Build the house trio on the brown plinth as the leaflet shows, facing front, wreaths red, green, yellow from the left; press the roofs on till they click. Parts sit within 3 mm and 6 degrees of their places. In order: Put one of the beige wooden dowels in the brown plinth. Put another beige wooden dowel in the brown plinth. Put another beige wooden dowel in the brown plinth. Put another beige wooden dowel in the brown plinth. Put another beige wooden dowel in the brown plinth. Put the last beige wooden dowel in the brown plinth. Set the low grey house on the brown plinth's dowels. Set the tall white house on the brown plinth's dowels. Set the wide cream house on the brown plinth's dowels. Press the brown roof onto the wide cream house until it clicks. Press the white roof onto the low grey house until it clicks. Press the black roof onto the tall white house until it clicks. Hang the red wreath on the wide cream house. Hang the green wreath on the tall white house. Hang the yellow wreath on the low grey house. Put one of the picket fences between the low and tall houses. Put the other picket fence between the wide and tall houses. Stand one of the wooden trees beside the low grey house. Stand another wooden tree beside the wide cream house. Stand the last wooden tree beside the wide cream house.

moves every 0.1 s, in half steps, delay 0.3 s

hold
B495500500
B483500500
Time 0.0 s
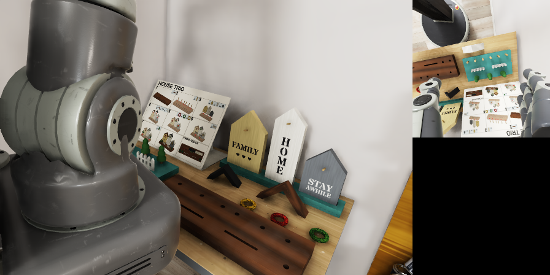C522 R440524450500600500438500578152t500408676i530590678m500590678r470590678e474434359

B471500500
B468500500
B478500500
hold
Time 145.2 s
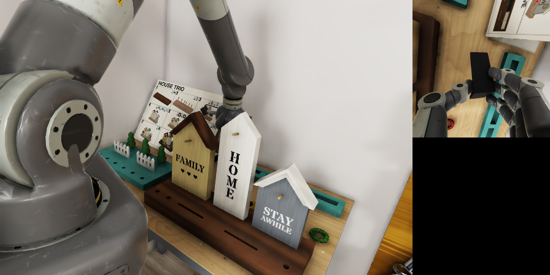C522 R530586448503598519545482588029t500475674i530522677m500527679r470522677e484450374

R509408453509504506500
R511408452508506504500
R511410449506506501500
R509412446504506499500
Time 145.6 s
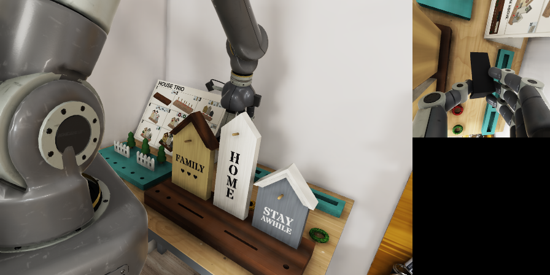C522 R532566438500596527549477584029t500475674i530522677m500527679r470522677e481439356

R508414441504508499500
R507420434502510496500
R504424429501510494500
R495438424498512494500t500522491m500479492r500490497
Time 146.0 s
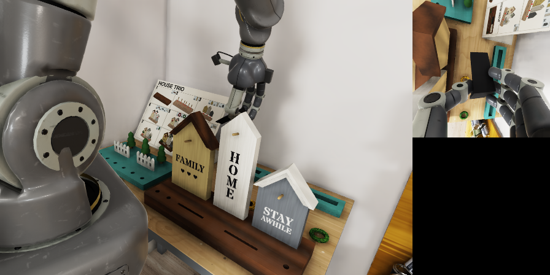C522 R534546427501595533553472580029t500475674i530522677m500527679r470522677e474431338

R491452419494516492500
R486472423494520492500
R485490431495520494500
R488504451496518495500
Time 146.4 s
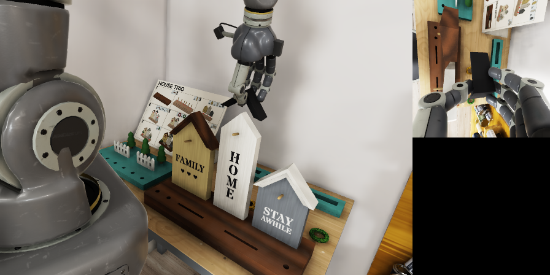C522 R534531411508594533559468575028t500475674i530522677m500527679r470522677e465428318

R492512473499516498500
R496520488499510498500
R499524496500504500500
R499522498500502500500
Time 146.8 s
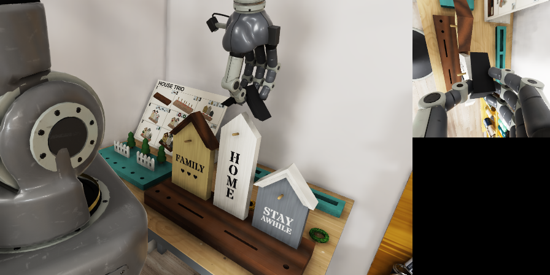C522 R531529398517594530567467566028t500475674i530522677m500527679r470522677e459428307

R500520500
R500512500
R500504500
hold
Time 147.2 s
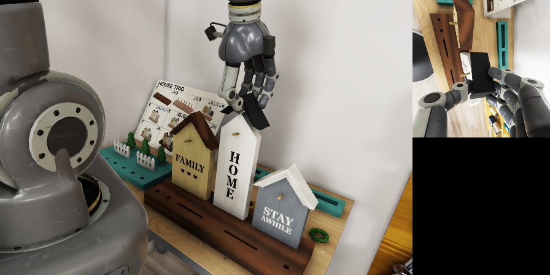C522 R531534397518594529570467564028t500475674i530522677m500527679r470522677e459428309

hold
R498502501502500499500
R496506501503500498500
R496506501505500496500
R496506501505500496500
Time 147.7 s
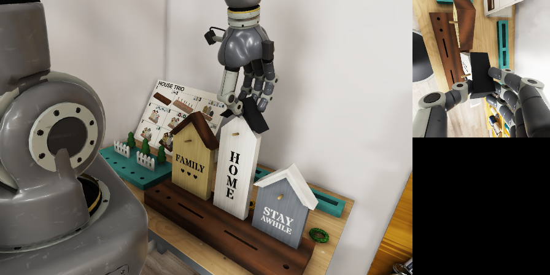C522 R531535397518594529570466564028t500475674i530522677m500527679r470522677e459428309

R494506502
R495506504
R499504506t500522492m500478491
R504502505
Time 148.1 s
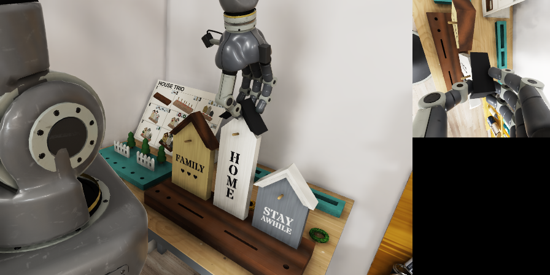C522 R530537397521592532569463563028t500475674i530522677m500527679r470522677e458428307

R505500506
R505500506
R503502508495494504500
R501504504490486507500
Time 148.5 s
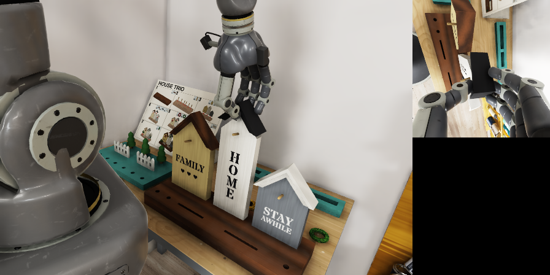C522 R530537398521592532569463562028t500475675i530522677m500527679r470521677e459428309

R500506503487480510500
R499506498486478511500
R502510496489486506500
R505514494494496499500
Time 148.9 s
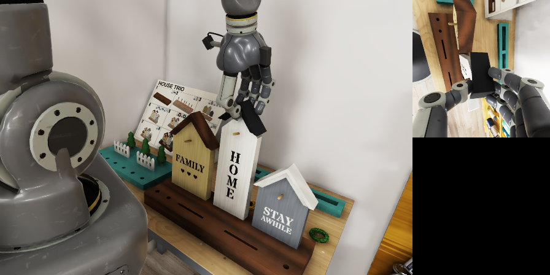C522 R530538399515595529565469569028t500475675i530522677m500527679r470521677e462428314

R502512493494500495500
R499508498493500490500
R497506502
hold
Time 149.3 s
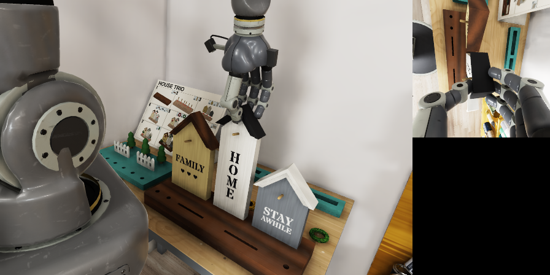C522 R530541398510597523560476576028t500475675i530522677m500527679r470521677e464428318

hold
Ri500492498m500478491r500491498
hold
R500504500
